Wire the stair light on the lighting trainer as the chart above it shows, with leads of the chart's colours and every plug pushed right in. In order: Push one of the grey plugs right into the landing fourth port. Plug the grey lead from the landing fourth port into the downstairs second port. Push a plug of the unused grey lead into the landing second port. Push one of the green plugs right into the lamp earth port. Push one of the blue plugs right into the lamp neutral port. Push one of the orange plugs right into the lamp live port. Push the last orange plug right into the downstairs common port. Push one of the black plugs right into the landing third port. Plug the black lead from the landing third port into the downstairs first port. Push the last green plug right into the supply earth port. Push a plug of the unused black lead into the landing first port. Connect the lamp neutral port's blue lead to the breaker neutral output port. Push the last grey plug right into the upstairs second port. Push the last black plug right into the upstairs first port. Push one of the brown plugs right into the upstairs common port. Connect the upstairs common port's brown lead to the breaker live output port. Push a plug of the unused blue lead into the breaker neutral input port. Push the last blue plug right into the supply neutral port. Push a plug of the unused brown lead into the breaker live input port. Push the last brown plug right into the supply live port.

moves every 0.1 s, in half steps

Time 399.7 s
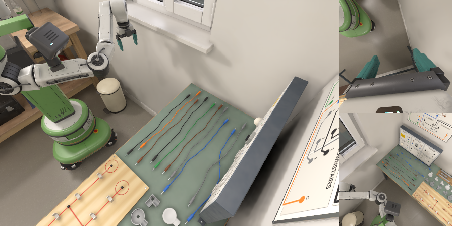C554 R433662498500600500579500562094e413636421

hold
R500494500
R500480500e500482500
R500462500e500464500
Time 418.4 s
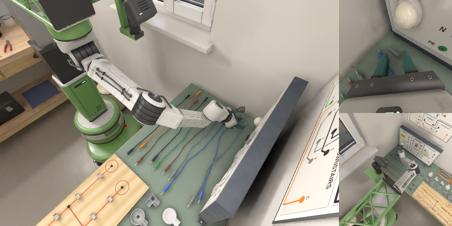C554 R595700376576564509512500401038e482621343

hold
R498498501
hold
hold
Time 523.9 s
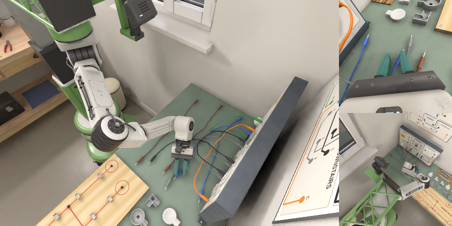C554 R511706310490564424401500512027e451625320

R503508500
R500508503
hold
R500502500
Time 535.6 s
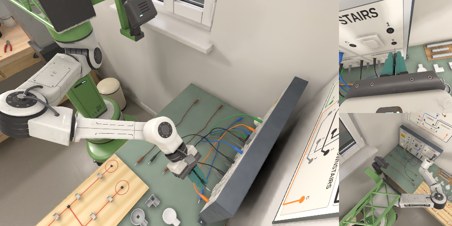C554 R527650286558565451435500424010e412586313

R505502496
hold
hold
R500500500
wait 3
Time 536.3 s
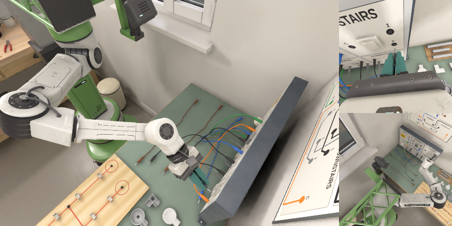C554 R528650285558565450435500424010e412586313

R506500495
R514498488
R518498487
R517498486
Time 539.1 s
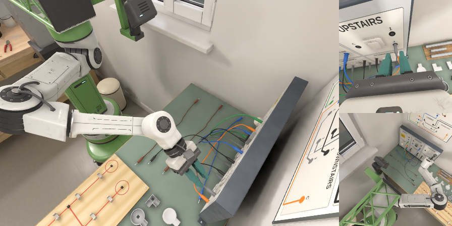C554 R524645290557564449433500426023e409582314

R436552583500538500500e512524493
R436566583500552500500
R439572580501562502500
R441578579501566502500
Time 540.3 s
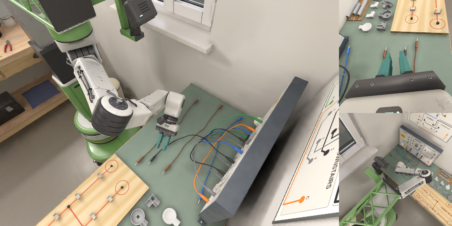C554 R487691336465564432411500545023e460603324

R470550515500540500500e526516515
R484532503501522502500
R493520498
R496508498500502500500
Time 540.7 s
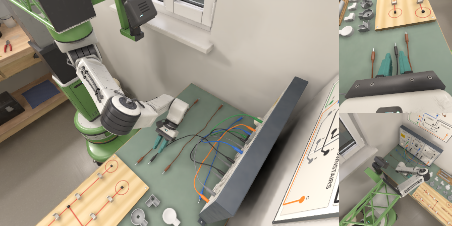C554 R483699337453564439421500561023e464607326

hold
hold
hold
R487512485
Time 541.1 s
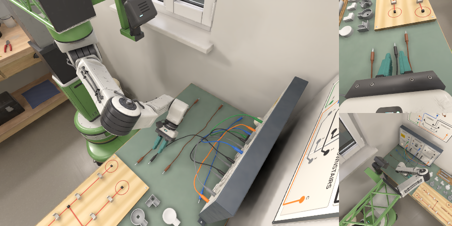C554 R482700337453564439421500561023e464607326

R476524471
R472530466
R477528472
R485524482
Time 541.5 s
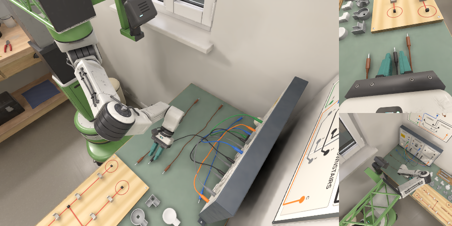C554 R477706330453564439421500562023e459610323

R494518492
hold
R500502500
R500502500502500499477
hold
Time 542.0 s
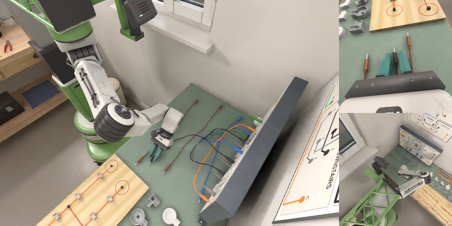C554 R476708330453564440421500562023e458611322

hold
hold
hold
hold
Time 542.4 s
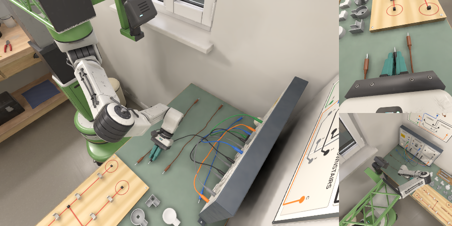C554 R477708330453564440421500561010e458611322

hold
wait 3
R501488502500500500500
R505470503500498500500
R516438497500486500500e503444503
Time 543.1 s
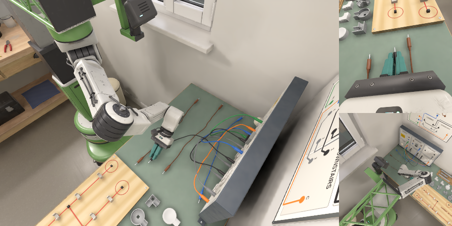C554 R477703330454565439420500560010e458609322

R526412491500472500500
R539396475500458500500
R549396459500446500500
R554398449500438500500e443418491
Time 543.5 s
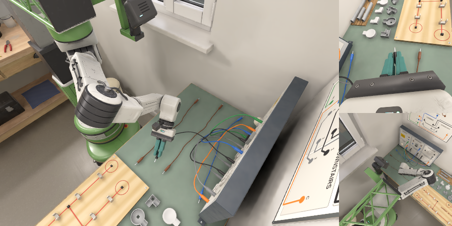C554 R486682324477565427405500530010e454590322

R557400447498436501500e409446472
R559402443500436500500e389474468
R560404441499436498500e374494465
R562404440499436498500e369514469
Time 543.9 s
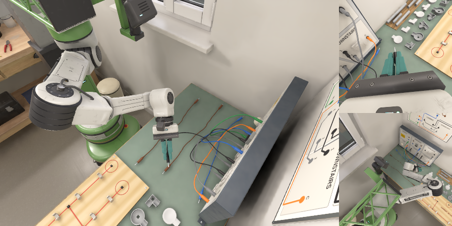C554 R499661312512565425401500484010e432582316

R562408440499436498500e373514479
R564410436499434498500e387502493
R568414435499436498500e405500499
R572426434502440499500e434496503
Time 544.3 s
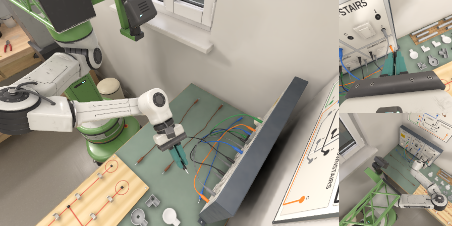C554 R513643299544565438419499442010e409583314

R571440435502448499500e465488506
R563462442500462497500e497492503
R554486452500478497500
R538500468
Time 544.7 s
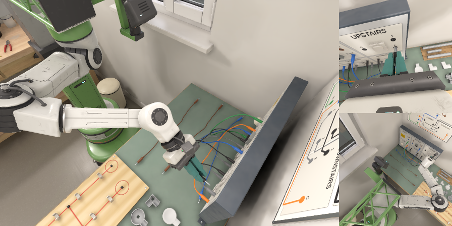C554 R525636287558564450435499424010e407581314

R524504482
R511504491
hold
hold
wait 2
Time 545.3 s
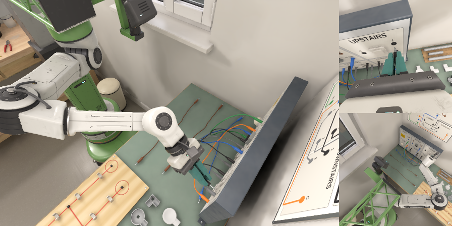C554 R527637286558564450435500424010e409583314

R506500495
R512498490
R515498487
R515498487
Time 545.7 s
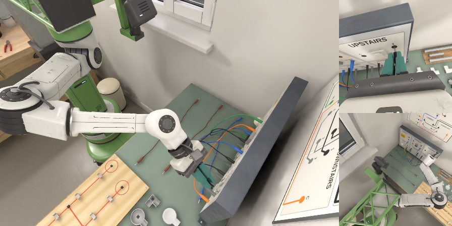C554 R530637284558564450435500424010e411583314

R518500487
R520500483
R521500482
R521500482
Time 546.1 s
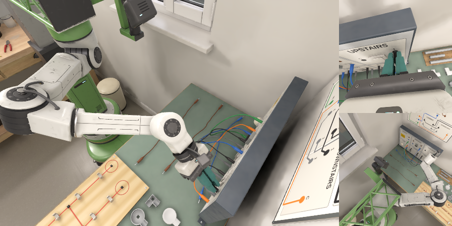C554 R533637281557565450435500424010e415583314

R520500483
R512498487
R506498492
R503498497
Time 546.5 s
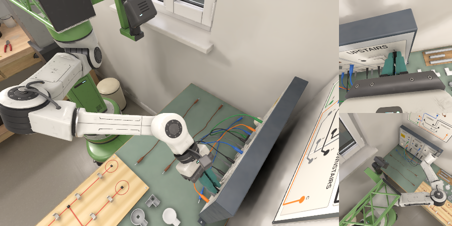C554 R533637281557566451435500424010e416583314

R500500500
R498498501
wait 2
R498498501500500500513
hold
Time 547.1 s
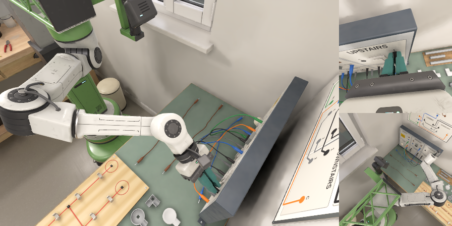C554 R533637281558565450435500424010e415583314

hold
hold
hold
R500500500
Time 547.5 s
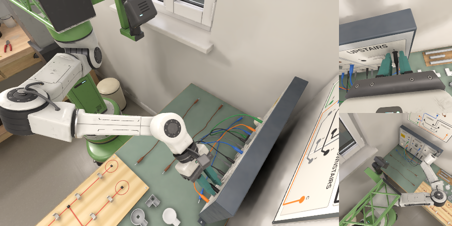C554 R533637281558565450435500424023e415583314

R495494504
R486484512
R473472536
R462468566e459492504
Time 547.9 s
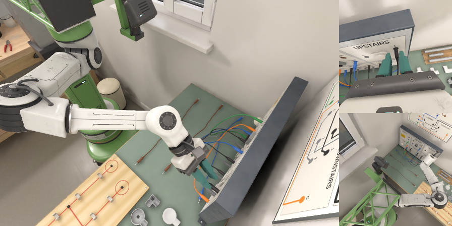C554 R529633286558564450435500424023e412581314

R468480595500498500513e466502500
R486508619500494500500
R501530635500488500500
R511546637500482500500
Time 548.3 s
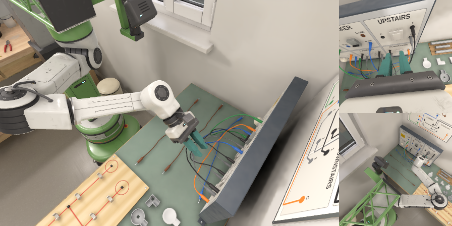C554 R526636312561564454440500420023e409583314

R516552633500476500500
R520552632500474500500
R522554631500472500500
R526558630501472502500
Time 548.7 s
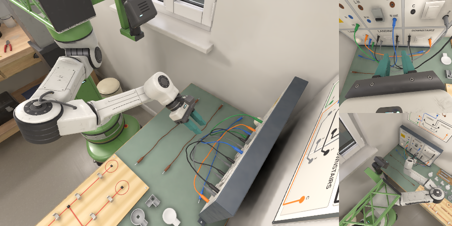C554 R530645336568564464454499411034e420592312

R532562628501472502500
R536564624500472500500
R541566620502472499500
R548568616502472499500
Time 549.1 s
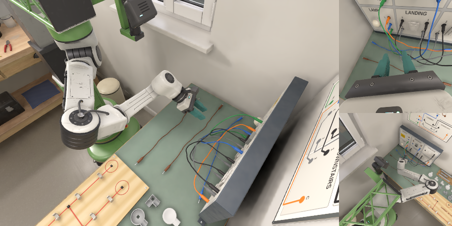C554 R539661366574564481475500403036e438605314

R553570612500472500500
R556572610500472500500
R559576604500472500500
R562578602500472500500
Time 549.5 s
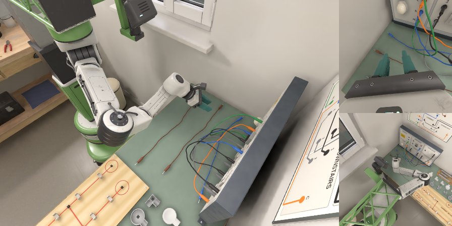C554 R551677389577564496495500400036e457618322

R563578596500472500500
R561578587500472500500
R556572570502474499500
R545564551503478500500
